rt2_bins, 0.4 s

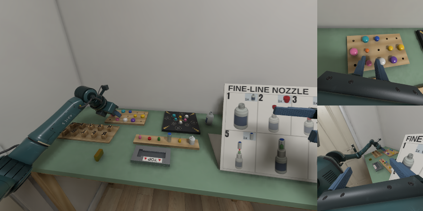R 388 -229 1062, 12 99 -7, 99 -12 -12, 110. L 617 353 870, 61 -14 -78, -23 -97 0, 27. Base. Camera 119 18 1211, 87 18 -46, 20 -98 0

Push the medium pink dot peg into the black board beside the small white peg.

0 128 128 128 128 128 128 0 128 128 113 128 128 128 192 128 128 128
